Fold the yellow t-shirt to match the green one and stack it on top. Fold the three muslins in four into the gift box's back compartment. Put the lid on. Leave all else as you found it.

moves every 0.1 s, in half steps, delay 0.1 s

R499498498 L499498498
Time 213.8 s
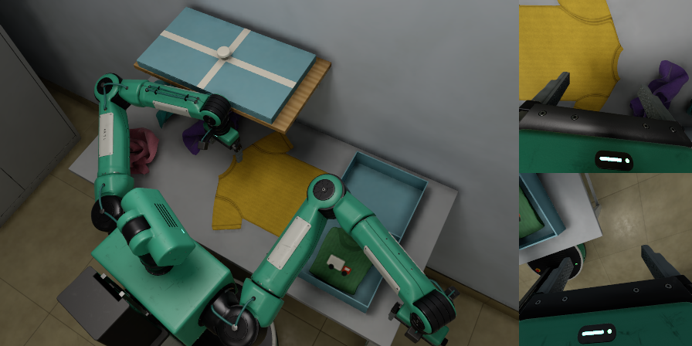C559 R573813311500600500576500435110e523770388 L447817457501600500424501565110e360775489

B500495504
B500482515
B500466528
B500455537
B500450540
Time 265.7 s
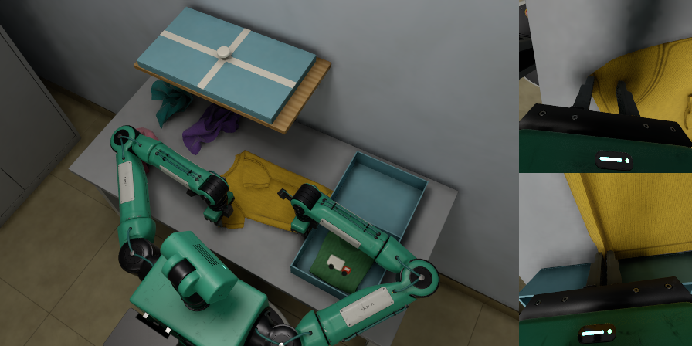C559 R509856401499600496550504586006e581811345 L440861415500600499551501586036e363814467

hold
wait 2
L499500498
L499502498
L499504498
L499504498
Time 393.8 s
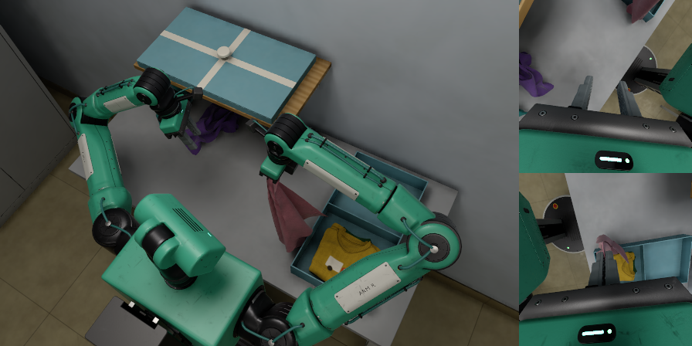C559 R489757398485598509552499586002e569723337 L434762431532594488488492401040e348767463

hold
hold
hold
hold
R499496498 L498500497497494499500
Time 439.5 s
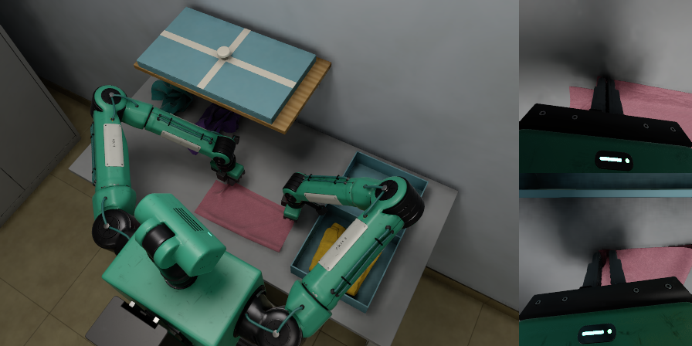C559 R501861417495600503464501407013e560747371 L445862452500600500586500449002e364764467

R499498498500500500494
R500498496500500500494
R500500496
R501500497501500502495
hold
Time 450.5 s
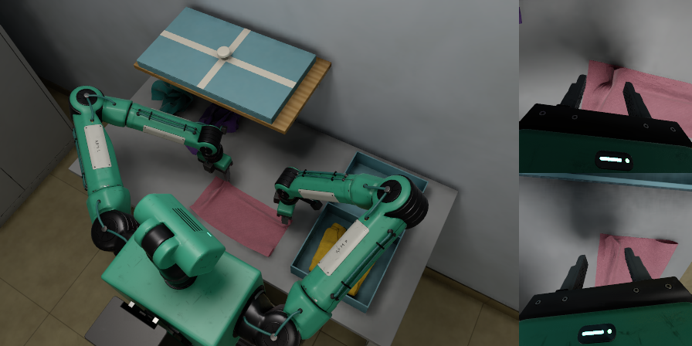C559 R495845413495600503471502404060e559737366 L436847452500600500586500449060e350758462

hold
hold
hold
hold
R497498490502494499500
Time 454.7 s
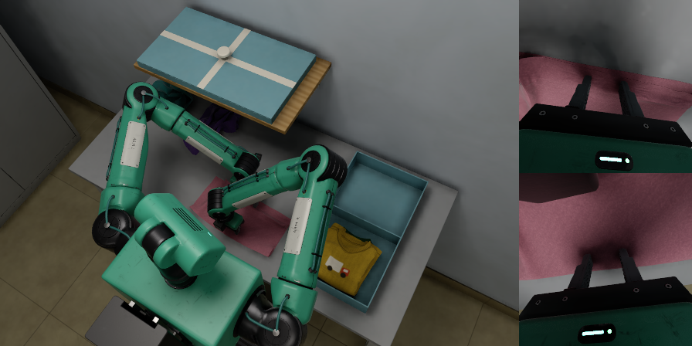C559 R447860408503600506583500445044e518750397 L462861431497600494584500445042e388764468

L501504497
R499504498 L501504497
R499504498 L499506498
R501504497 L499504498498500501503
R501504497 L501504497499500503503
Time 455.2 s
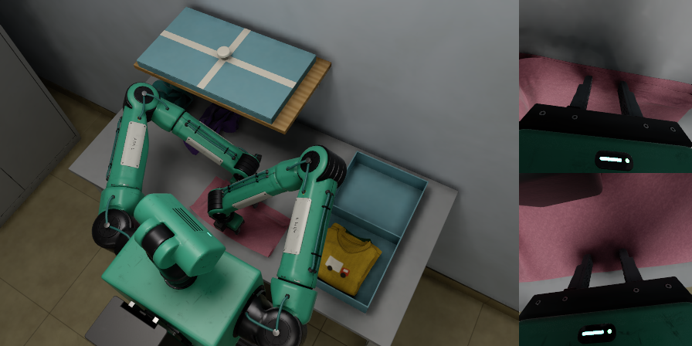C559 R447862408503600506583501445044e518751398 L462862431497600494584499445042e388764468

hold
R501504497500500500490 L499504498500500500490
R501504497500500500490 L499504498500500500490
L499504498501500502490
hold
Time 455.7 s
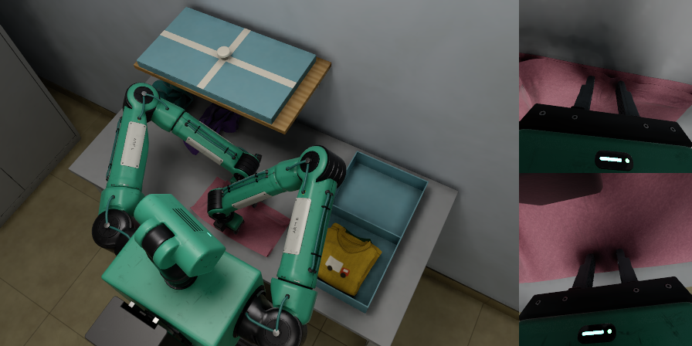C559 R447862408504600506583500445034e518751398 L462862431497600494584499445035e388764469

R502504499501500502493
hold
R501502497
hold
R501504497500500500492 L499504498500500500492
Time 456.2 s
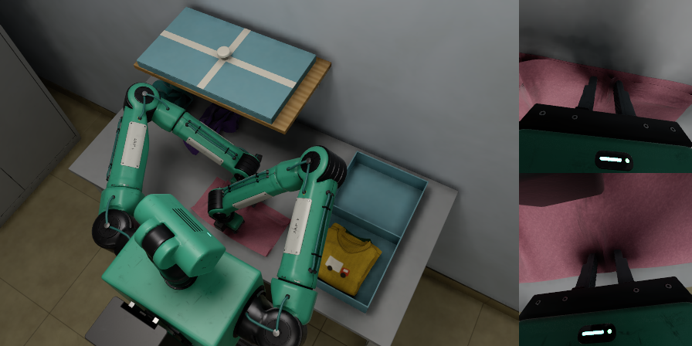C559 R447862408503600506583500445027e518751397 L462862431497600494584500445027e389764468

hold
hold
hold
R501502497503500501492 L498504497499500503492
hold
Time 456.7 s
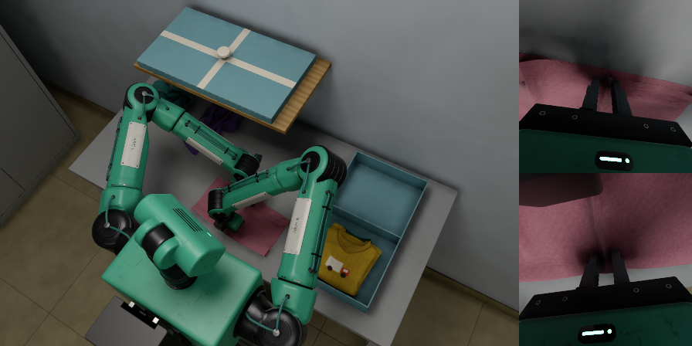C559 R447862408504600505583500445020e518751398 L462862431497600494584499445020e388764468

R502504499500500500500 L499504498500500500500
hold
R499504498500500500494 L499504498500500500494
R501504497500500500494 L499504498499500503494
R501502497
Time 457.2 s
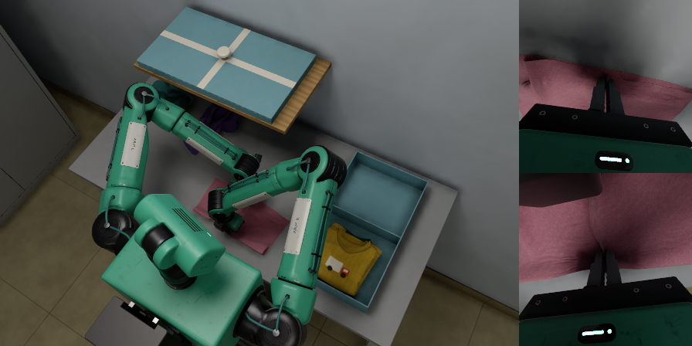C559 R447862408504600506583500445004e518751398 L462862431497600494584499445004e388764469

L499504498500500500500
R501504497
hold
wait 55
R501494497 L497494499
R501484497 L497484499
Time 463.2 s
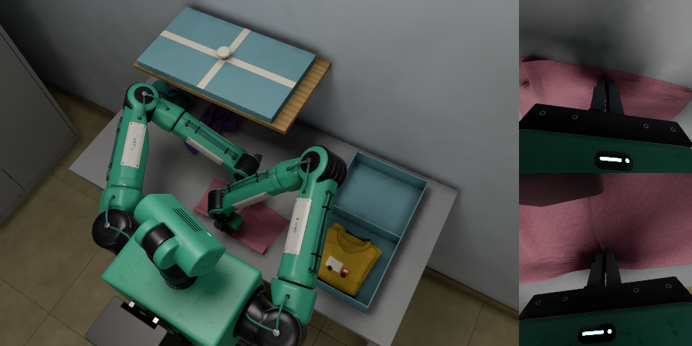C559 R447862408504600506583500445004e518751398 L462862431497600494583499445003e388764469

R501476497500500500495 L501476497500500500495
R501474497 L501474495
R501476497 L500474496
R501476497 L501476497
R501476497 L501476497
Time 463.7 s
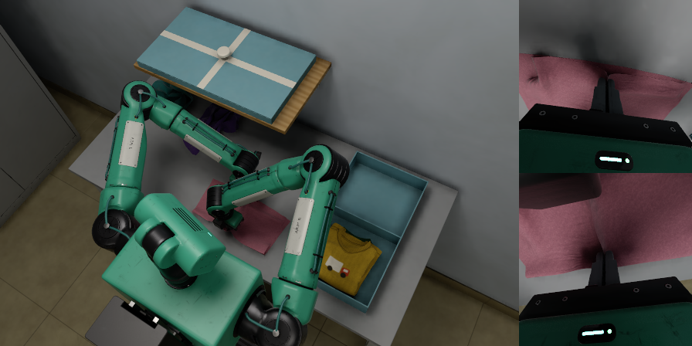C559 R447856408504600505583500445002e519748396 L462856431497600494583499445002e386762468

R502478499 L501478497
R501486497 L501484497
hold
hold
hold
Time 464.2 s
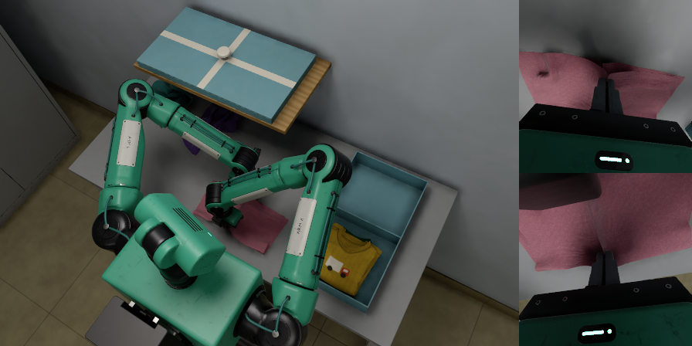C559 R447852408504600505583500445002e521745395 L462852431497600494583499445002e385759468

hold
hold
L501500497
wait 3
R502492499 L502492496
R502486499 L502486496
R501478497 L501478497
R500474496e504480491 L499474498e498482497
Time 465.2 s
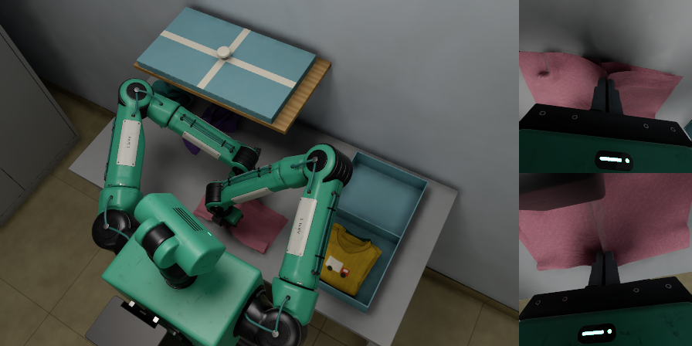C559 R447851408504600505583500445002e521745395 L462851431497600494583499445002e385759468

R501470497 L499470498
R500468500 L501468497
R502468499 L501468497
R501472497 L501470497
R501476497 L501476497
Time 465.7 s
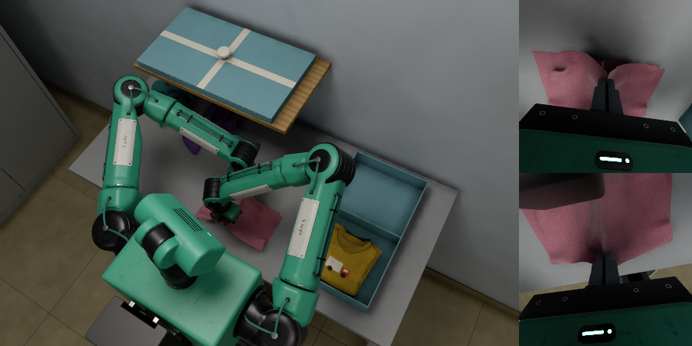C559 R447843408504600505583500445002e522740392 L462844431497600494584499445002e384754467

R501482497 L501484497
L501492497
L501496497
hold
hold
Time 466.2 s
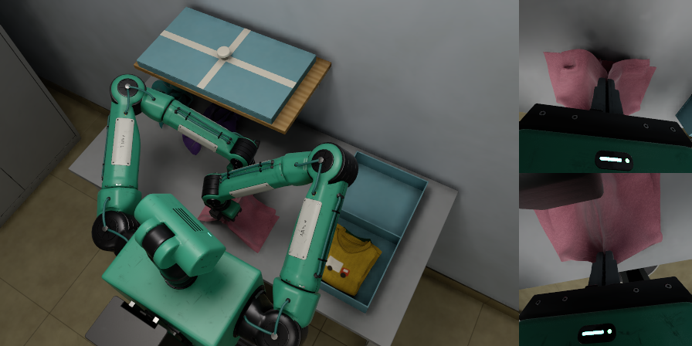C559 R447840408504600505583500445002e523738391 L462840431497600494583500445002e383753466

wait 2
R501506497 L501508497
R501516497 L501518497
R502528496 L502528496
R502536496 L502534496e514516504
R502540496503500501500 L504540495
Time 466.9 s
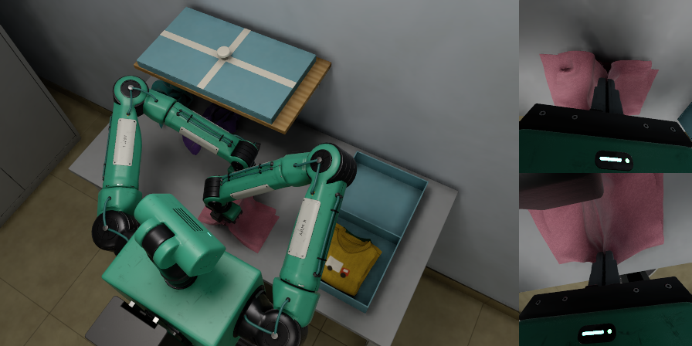C559 R447844408504600505583500445002e523740392 L462845431497600494584499445002e384755467

R504542495 L504542495
R506542494 L504542495
R506538494e496520509 L507538496
R504530495e495516507 L506530494
R502520496500500500500e499512505 L502520496
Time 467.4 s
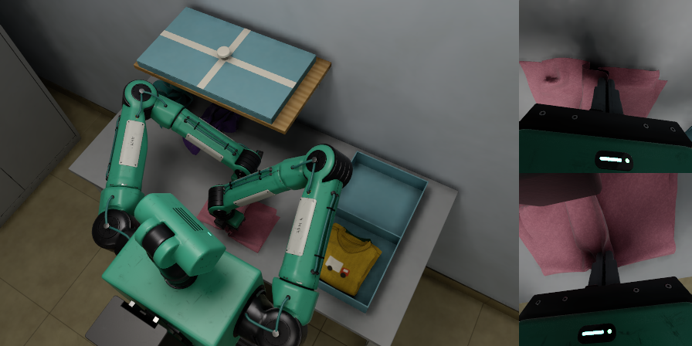C559 R448856407503600506583501445002e521746395 L464856430497600494583499445002e388761468

R502510496 L501510497
hold
hold
hold
R501498497500500500534
hold
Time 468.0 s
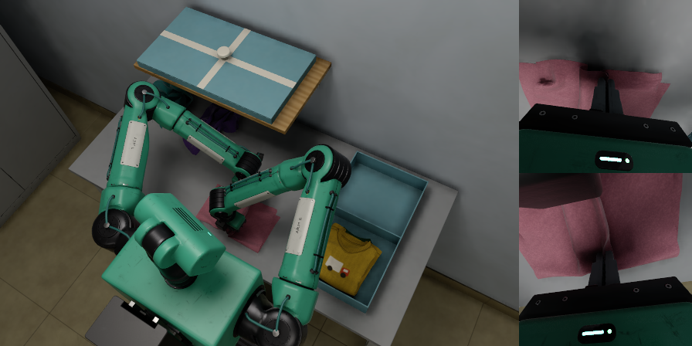C559 R449858407503600506583501445002e520748396 L464858430497600494583499445002e389763468

R501496497
hold
hold
hold
R500488496500500500508 L501492497
R500466493 L499482498
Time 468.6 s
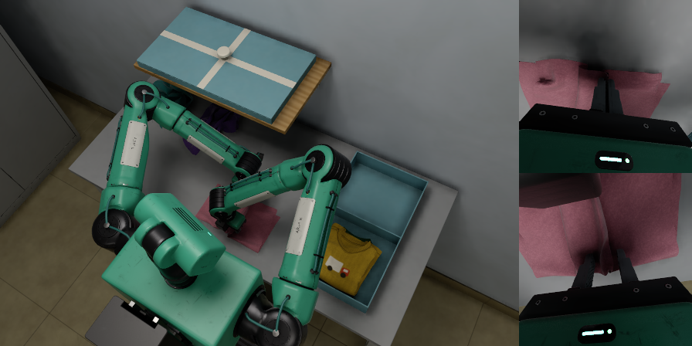C559 R449857407503600506583500445036e520747396 L464858430497600494583499445002e389763468

R502446492 L496466500
R505432488501496502500 L492450502501502502500
R515432482503490505500 L487438501500508500500e475464494
R534440478505482509500 L481434499500514500500e464458493
R549450473506476510500e582470445 L474432499500516500500
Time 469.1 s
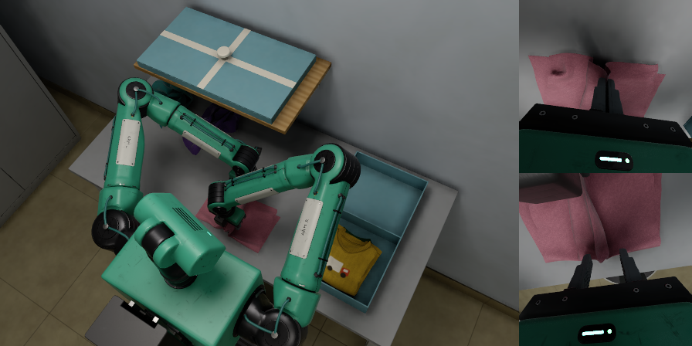C559 R450844405501600507585502448044e527739390 L462848431497600494582499443002e385757467

R561454469506472510500e593478434 L469428495502518499500
R561460469506472510500e596488430 L466428494502518499500
R552466474507474512500e591502430 L468432493500518500500
R544472484508474509500e575504438 L474436495499518498500
R534478491511474507500e557502446 L477444493500518496500
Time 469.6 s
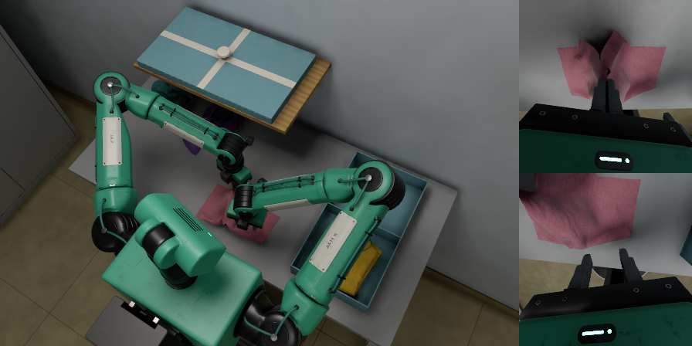C559 R464832398489599512594514470044e550734373 L454829430497600496572499430002e372747464

R529480497513474506500 L479446492499518494500
R525480499515474505500 L479448492499518494500
R526482501514476504500 L483452491500516493500
R525482504514476504500 L482454490501516495500
R525484506515474505500 L482454490500516496500
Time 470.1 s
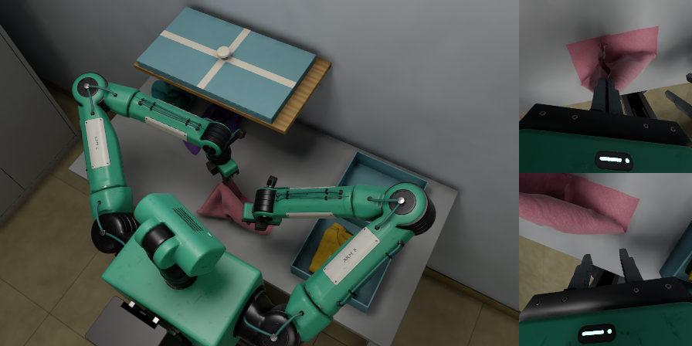C559 R473826397479596519598522496044e563735359 L448815429502600496559495419002e360743461

R523484507515474505500 L483454491499516494500
R520486507515476505500 L484456493499518494500e467492487
R518486508515476505500 L486456492499518494500
R517486509515474505500 L488454491499516494500
R513486511515474505500 L490454494500516493500
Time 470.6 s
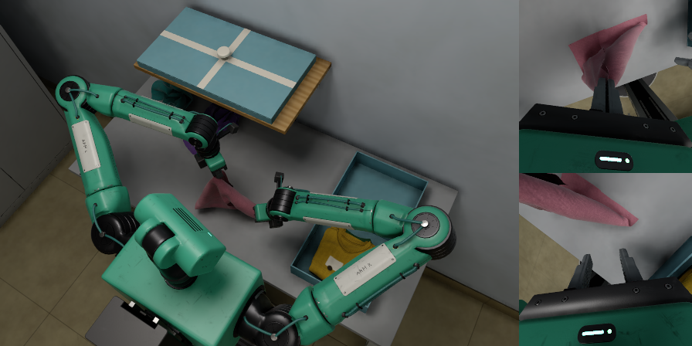C559 R479823400469591526594525523044e573740347 L444803427507600495545492411002e351741458

R512488512516476504500e521518469 L492452498500516493500
R509486511517476506500e517516469 L494450497499516494500
R507486512517478506500e518520471 L495450499499514494500
R505486513520480507500e519526473 L497450499500512496500
R503486512522480506500e518528476 L497448499500510496500
